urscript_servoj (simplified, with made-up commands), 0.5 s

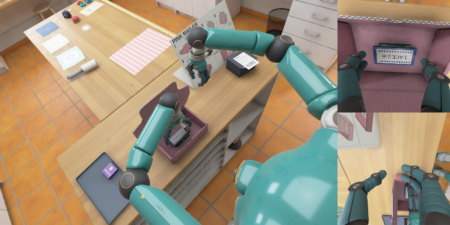R joints 96 54 -55 81 85 -103 -134, 574 -202 1025, 9 -1 -100, -100 -1 -9, 32, tips 0 -25 145, 12 25 147, -12 24 147. L joints 93 32 -65 84 81 -94 -19, 503 14 899, 0 0 -100, -2 100 0, 121, tips 0 70 146, 12 -68 147, -12 -68 147. Torso joints 452. Base. Camera 126 224 1697, 51 -26 -82, -66 -73 -18
right: servoj([1.6705, 0.9489, -0.9562, 1.4202, 1.4813, -1.7955, -2.3323])
right: rq_move(191)
right: set_thumb([0.000, -0.025, 0.145])
right: set_index([0.012, 0.025, 0.147])
right: set_middle([-0.012, 0.024, 0.147])
left: servoj([1.6252, 0.5604, -1.1413, 1.4654, 1.4191, -1.6458, -0.3368])
left: rq_move(11)
left: set_thumb([0.000, 0.070, 0.146])
left: set_index([0.012, -0.068, 0.147])
left: set_middle([-0.012, -0.068, 0.147])
set_torso([0.452])
set_base([0.000, 0.000, 0.0000])

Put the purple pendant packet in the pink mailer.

right: rq_move(190)
left: servoj([1.6864, 0.6308, -1.0716, 1.5184, 1.4982, -1.7421, -0.3312])
left: set_middle([-0.012, -0.067, 0.147])
set_base([0.000, 0.000, 0.0003])
